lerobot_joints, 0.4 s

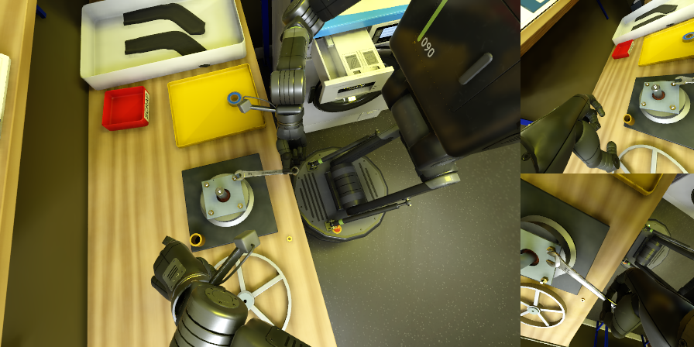R joints 32 28 -59 118 52 -75 172, 334 48 111, 18 92 -35, -15 -32 -93, 0, tips 18 40 106, 19 52 107, 7 45 63, -10 43 56, -22 42 50. L joints 93 47 -102 84 100 -44 -12, 565 199 213, 0 0 -100, -70 71 0, 32, tips 15 -14 108, 16 -79 109, 6 -43 74, -10 -40 66, -22 -39 60. Torso joints 370. Base. Camera 412 222 710, -2 -31 -95, -97 23 -6
{"right_j1.pos": 31.7, "right_j2.pos": 28.0, "right_j3.pos": -58.5, "right_j4.pos": 118.1, "right_j5.pos": 52.3, "right_j6.pos": -75.4, "right_j7.pos": 172.2, "right_grip.pos": 0, "right_thumb_x.pos": 18.2, "right_thumb_y.pos": 39.5, "right_thumb_z.pos": 106.1, "right_index_x.pos": 19.2, "right_index_y.pos": 52.2, "right_index_z.pos": 107.1, "right_middle_x.pos": 6.5, "right_middle_y.pos": 45.3, "right_middle_z.pos": 63.1, "right_ring_x.pos": -9.9, "right_ring_y.pos": 43.2, "right_ring_z.pos": 56.1, "right_little_x.pos": -22.2, "right_little_y.pos": 42.0, "right_little_z.pos": 50.5, "left_j1.pos": 93.2, "left_j2.pos": 46.6, "left_j3.pos": -102.1, "left_j4.pos": 84.2, "left_j5.pos": 100.2, "left_j6.pos": -43.8, "left_j7.pos": -12.1, "left_grip.pos": 33, "left_thumb_x.pos": 15.4, "left_thumb_y.pos": -14.1, "left_thumb_z.pos": 108.3, "left_index_x.pos": 16.0, "left_index_y.pos": -79.1, "left_index_z.pos": 109.3, "left_middle_x.pos": 6.5, "left_middle_y.pos": -43.4, "left_middle_z.pos": 74.0, "left_ring_x.pos": -9.9, "left_ring_y.pos": -40.2, "left_ring_z.pos": 65.9, "left_little_x.pos": -21.5, "left_little_y.pos": -39.2, "left_little_z.pos": 59.7, "t1.pos": 369.6, "forward.pos": 0.0, "left.pos": 0.0, "turn_left.pos": 0.0}

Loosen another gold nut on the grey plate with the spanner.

{"right_j1.pos": 23.8, "right_j2.pos": 23.9, "right_j3.pos": -53.0, "right_j4.pos": 117.0, "right_j5.pos": 46.0, "right_j6.pos": -78.1, "right_j7.pos": 169.3, "right_grip.pos": 0, "right_thumb_x.pos": 21.4, "right_thumb_y.pos": 63.1, "right_thumb_z.pos": 88.5, "right_index_x.pos": 25.2, "right_index_y.pos": 29.2, "right_index_z.pos": 86.0, "right_middle_x.pos": 6.5, "right_middle_y.pos": 45.3, "right_middle_z.pos": 63.0, "right_ring_x.pos": -10.0, "right_ring_y.pos": 43.3, "right_ring_z.pos": 56.0, "right_little_x.pos": -21.9, "right_little_y.pos": 42.0, "right_little_z.pos": 50.4, "left_j1.pos": 93.1, "left_j2.pos": 46.5, "left_j3.pos": -102.1, "left_j4.pos": 84.0, "left_j5.pos": 100.2, "left_j6.pos": -43.7, "left_j7.pos": -12.2, "left_grip.pos": 33, "left_thumb_x.pos": 16.1, "left_thumb_y.pos": -14.0, "left_thumb_z.pos": 108.7, "left_index_x.pos": 16.1, "left_index_y.pos": -79.5, "left_index_z.pos": 109.3, "left_middle_x.pos": 6.5, "left_middle_y.pos": -43.6, "left_middle_z.pos": 73.6, "left_ring_x.pos": -9.9, "left_ring_y.pos": -40.2, "left_ring_z.pos": 66.1, "left_little_x.pos": -20.9, "left_little_y.pos": -39.1, "left_little_z.pos": 59.2, "t1.pos": 370.3, "forward.pos": 0.0, "left.pos": 0.0, "turn_left.pos": 0.0}
